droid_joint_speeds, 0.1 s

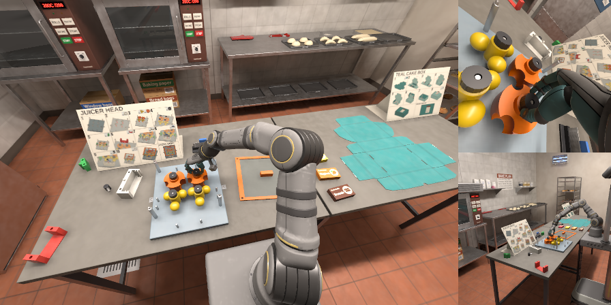R joints 21 40 41 99 13 30 -72, 501 189 93, 0 0 -100, 34 94 0, 31, tips 13 20 104, 18 64 105, 3 63 105. Torso joints 590. Base. Head -12 47. Camera 18 142 712, 67 -14 -73, -20 -98 0

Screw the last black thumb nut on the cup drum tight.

[0.00, 0.00, 0.00, 0.00, 0.00, 0.00, 0.00, 0.92, 0.011, 0.108, -0.040, -0.005, -0.068, -0.020, 0.000, -0.038, -0.011, 0.000, 0.000, 0.000, 0.00, 0.00, 0.00]
